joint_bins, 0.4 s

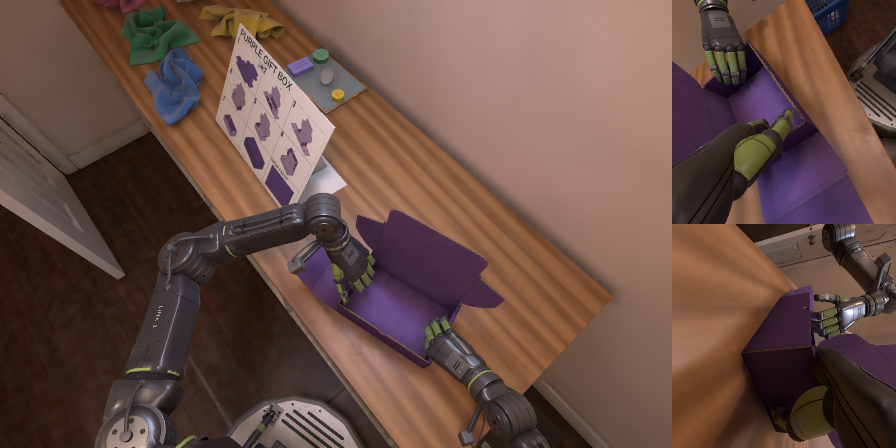R joints 73 59 -81 112 95 -29 -65, 504 -121 786, 63 21 -75, -12 98 18, 6, tips 15 38 123, 20 58 125, 4 60 124, -12 60 121, -27 62 109. L joints 79 35 -63 89 92 -95 -39, 487 148 826, 3 30 -95, 1 95 30, 0, tips 65 -96 79, 23 -81 105, 5 -84 111, -14 -78 106, -32 -68 91. Torso joints 228. Base. Camera 233 -17 1666, 38 25 -89, 56 -83 0

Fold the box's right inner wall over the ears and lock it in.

121 128 126 127 123 137 121 0 129 128 128 128 128 129 128 126 128 127 131 129 126 131 128 128 128 128 128 128 128 128 0 128 128 128 128 129 128 128 128 128 129 129 128 128 128 128 128 128 128 128
